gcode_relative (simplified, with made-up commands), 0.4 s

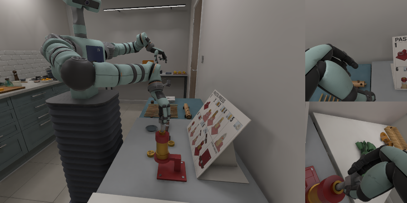R 481 -298 247, 0 0 -100, 43 -90 0, 19, tips 10 23 104, 19 52 105, 4 57 106. L 439 201 440, 24 -43 -87, -87 -50 0, 34, tips 13 -7 105, 13 -71 105, 5 -36 62. Base. Camera 509 -828 499, -12 94 -32, 99 13 -2

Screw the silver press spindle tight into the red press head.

T1 G91 G1 X-0.5 Y-0.4 Z1.3 A0.2 B-0.2 C-0.1 S25.3
T1 M100 (thumb) -3.0 -7.0 1.1
T1 M100 (index) 0.1 4.9 1.0
T1 M100 (middle) 0.0 6.1 1.3
T2 G91 G1 X-0.4 Y0.0 Z0.1
